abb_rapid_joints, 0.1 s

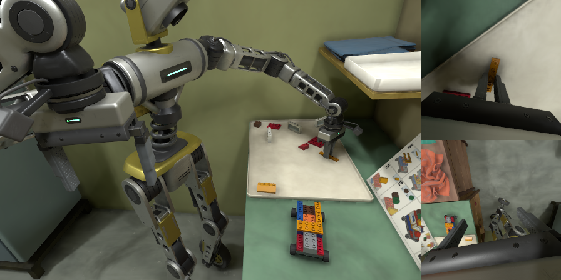R joints 118 83 -84 124 -67 115 -79, 289 -340 400, 0 0 -100, -81 -59 0, 110. L joints 55 60 -82 69 -99 63 -8, 440 447 17, 0 0 -100, -31 -95 0, 15. Torso joints 479. Base. Camera 587 -455 609, -56 66 -51, 80 60 -10
T_ROB_R: MoveAbsJ [117.7,82.8,-84.3,124.3,-67.0,114.9,-79.0], vmax, fine, tool0;
T_ROB_R: g_MoveTo 110.0;
T_ROB_L: MoveAbsJ [54.7,60.3,-81.8,69.4,-98.9,63.2,-7.9], vmax, fine, tool0;
T_ROB_L: g_MoveTo 14.6;
Set_torso [479.3];
Set_base [0.0,0.0,0.0];

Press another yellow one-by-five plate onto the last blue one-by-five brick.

T_ROB_L: g_MoveTo 0.4;
